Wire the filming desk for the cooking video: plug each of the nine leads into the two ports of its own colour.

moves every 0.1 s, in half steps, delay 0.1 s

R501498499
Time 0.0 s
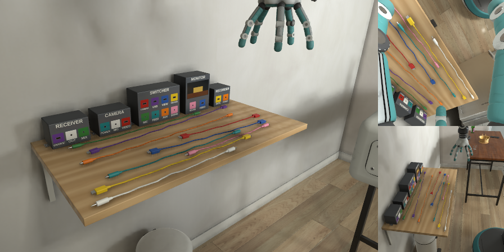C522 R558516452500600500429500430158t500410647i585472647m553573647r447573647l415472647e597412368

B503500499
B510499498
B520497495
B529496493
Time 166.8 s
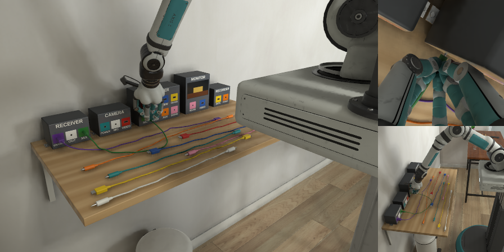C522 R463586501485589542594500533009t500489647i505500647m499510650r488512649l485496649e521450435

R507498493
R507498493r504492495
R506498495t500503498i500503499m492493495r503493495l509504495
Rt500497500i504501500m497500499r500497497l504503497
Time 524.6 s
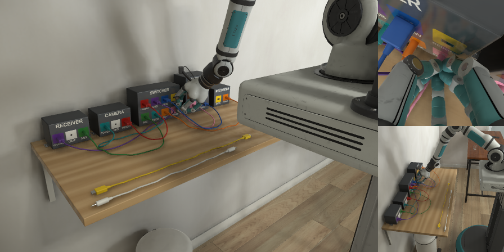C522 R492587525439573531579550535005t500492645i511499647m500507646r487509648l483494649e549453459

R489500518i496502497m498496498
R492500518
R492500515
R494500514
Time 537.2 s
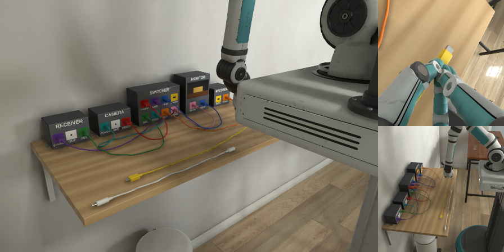C522 R564583495548573548552521417002t500492649i501502647m503510652r494507649l490494648e544438444

R564496561500488503500
R564498561500486503500i459511461
R566498562499486501500i459511461
R567500564497486503500i459511461
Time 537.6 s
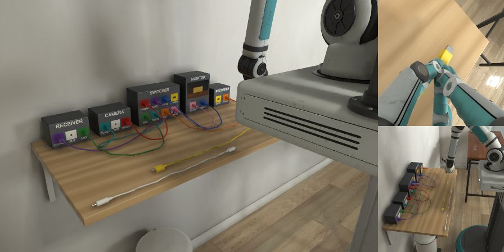C522 R577582509542575552559521422002t500492649i501502647m503510652r493507649l490494648e558437450

R566502562497486503500i459511461
R558504553499488501500i459512461
R547506544499490501500
R531506529i459511461
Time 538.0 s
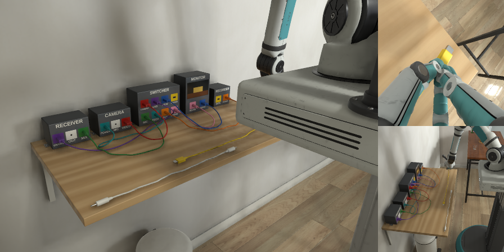C522 R590584522536577554566520428002t500492649i501502647m503510652r493507649l490494648e571439454

R519502515500498500500i459511461
R505496506500496500500i459511461
R496488501499494499500i459511461
R486482505496490498500i459511461
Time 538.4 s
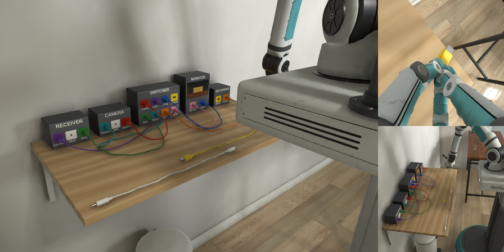C522 R593584526534577554569519430002t500492649i501502647m503510652r493507649l490494648e575441456

R480478510490484498500i459511461
R477480513485480498500i459511461
R472484514483476499500i459511461
R468486518484472500500i459511461
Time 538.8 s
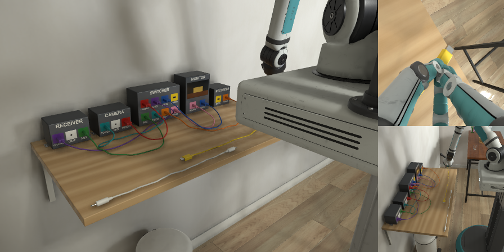C522 R588580529529581551577512438002t500492649i501502647m503510652r493507649l490494648e574438453

R465488521486468502500i459511461
R460492525488462505500i459511461
R459494526490460506500i459511461
R457494527493458504500i459511461
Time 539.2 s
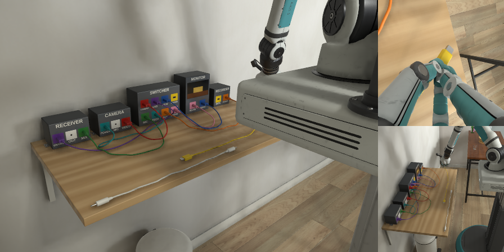C522 R579579534514586548591508459002t500492649i501502647m503510652r493507649l490494648e574436452

R454496527496458501500i459511461
R460498525497462503500i459511461
R469498519497470508500i459511461
R473498518499472511500i459511461
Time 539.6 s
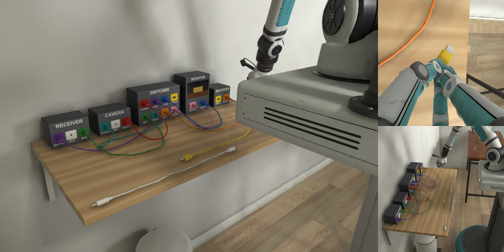C522 R570579539498588547599509486002t500492649i501502647m503510652r493507649l490494648e574438454

R467500524502466511500i459511461
R457504530506460510500i459511461
R454506533508458509500i459511461
R453508534511460509500i459511461
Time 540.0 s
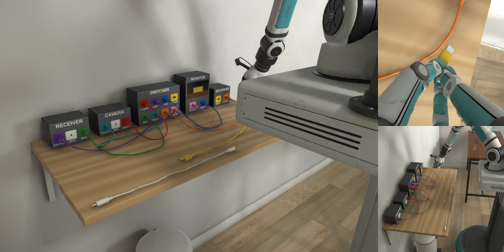C522 R561579545480587546598517512002t500492649i501502647m503510652r493507649l490494648e576441457

R455510534515462508500i459511461
R455514534518464508500i459511461
R460516533517470507500i459511461
R464518529515478505500i459511461
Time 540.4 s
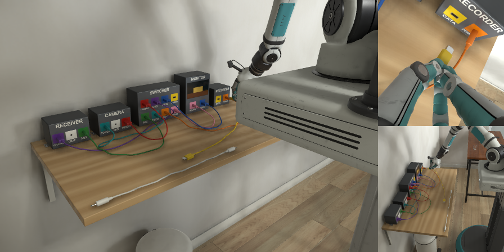C522 R550582553462580546589519540002t500492649i501502647m503510652r493507649l490494648e577449462

R470516524512484505500i459511461
R478514520508490503500i459511461
R486508515i459511461
R493504507503498500500i459511461
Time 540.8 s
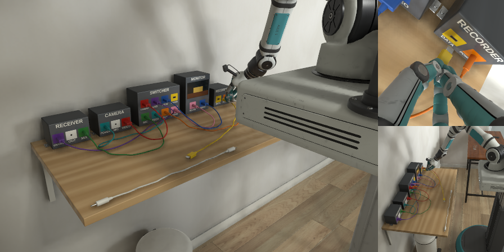C522 R544586558455576548584518551002t500492649i501502647m503510652r493507649l490494648e576457467

Ri459511461
Ri459511461
Ri459511461
Ri459511461
Ri459511461
Ri459511461
Ri459511461
Ri459511461
Ri459511461
Ri459511461
Ri459511461
Ri459511461
R497496497501500499500i459511461
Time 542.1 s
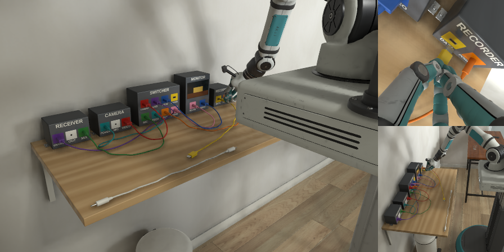C522 R543587559455575548584518551002t500492649i501502647m503510652r493507649l490494648e575458467

R496496498503500495500i459511461
R494498500505498490500i459511461
R490498501508498485500i459511461
R489498499508498482500i459511461
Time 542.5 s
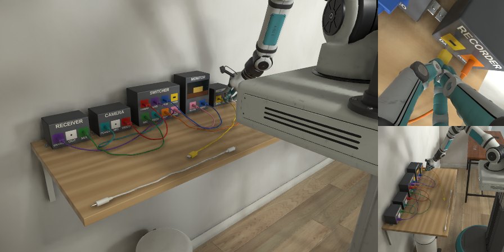C522 R543587559458576550584512553002t500492649i501502647m503510652r493507649l490494648e574457467

R492498499506498486500i459511461
R494498500505498490500i459511461
Ri459511461
Ri459511461
